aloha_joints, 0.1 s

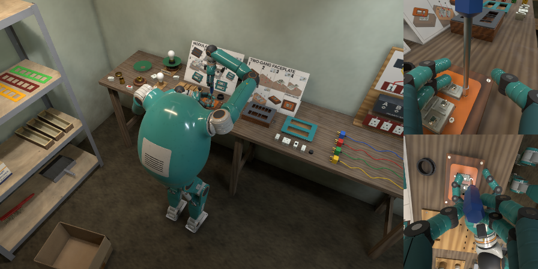R joints 113 31 -64 89 98 -101 -112, 442 40 1043, 1 -1 -100, -97 -26 -1, 12, tips 0 -13 145, 12 19 146, -12 12 146. L joints 27 38 -22 124 67 -45 64, 440 28 892, 40 -85 -34, -91 -42 -1, 50, tips 0 35 145, 12 -33 147, -12 -33 146. Torso joints 446. Base. Camera -872 -680 2171, 58 35 -73, 51 -86 0
[0.469, 0.668, -0.376, 2.156, 1.162, -0.782, 1.122, 0.40, 0.000, 0.035, 0.145, 0.012, -0.033, 0.147, -0.012, -0.033, 0.146, 1.979, 0.548, -1.124, 1.553, 1.719, -1.769, -1.946, 0.09, 0.000, -0.013, 0.145, 0.012, 0.019, 0.146, -0.012, 0.012, 0.146, 0.446, 0.000, 0.000, 0.000]

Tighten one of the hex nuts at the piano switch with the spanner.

[0.466, 0.667, -0.378, 2.152, 1.166, -0.780, 1.118, 0.40, 0.000, 0.035, 0.145, 0.012, -0.033, 0.147, -0.012, -0.033, 0.146, 1.965, 0.543, -1.110, 1.561, 1.706, -1.773, -2.426, 0.00, 0.000, -0.002, 0.140, 0.012, 0.005, 0.141, -0.012, 0.006, 0.144, 0.446, 0.000, 0.000, 0.000]
